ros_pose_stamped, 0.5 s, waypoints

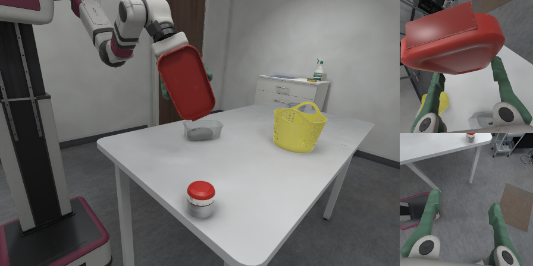R 551 -241 982, 26 63 -74, 85 -50 -13, 100. L 619 265 1009, 65 0 -76, -51 -74 -43, 97. Camera 1004 -80 1082, -65 67 -36, 70 71 7
right_pose: {position: {x: 0.5505, y: -0.2406, z: 0.9818}, orientation: {x: -0.820, y: -0.442, z: -0.281, w: 0.230}}
right_gripper: {position: 0.1000}
left_pose: {position: {x: 0.6190, y: 0.2647, z: 1.0094}, orientation: {x: -0.876, y: 0.336, z: -0.323, w: 0.121}}
left_gripper: {position: 0.0966}

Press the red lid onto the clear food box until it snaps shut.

right_pose: {position: {x: 0.5503, y: -0.2405, z: 0.9819}, orientation: {x: -0.820, y: -0.442, z: -0.281, w: 0.230}}
left_pose: {position: {x: 0.5770, y: 0.3430, z: 0.9603}, orientation: {x: -0.782, y: 0.522, z: -0.177, w: 0.291}}
left_gripper: {position: 0.0870}
